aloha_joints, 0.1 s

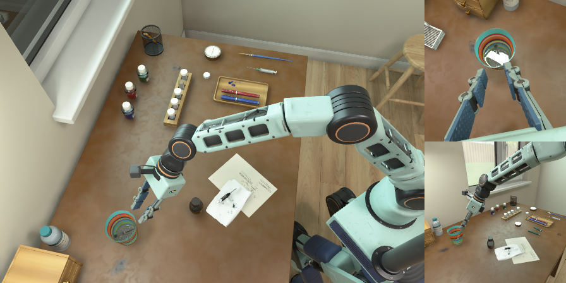R joints -48 41 7 76 24 38 128, 398 618 145, 2 55 -83, 100 -3 1, 33. Torso joints 227. Camera 29 638 1054, 42 -29 -86, -55 -83 1
[-0.830, 0.709, 0.124, 1.327, 0.417, 0.664, 2.227, 0.24, 0.227]

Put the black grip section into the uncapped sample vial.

[-0.699, 0.610, 0.224, 1.522, 0.447, 0.615, 2.102, 0.29, 0.226]
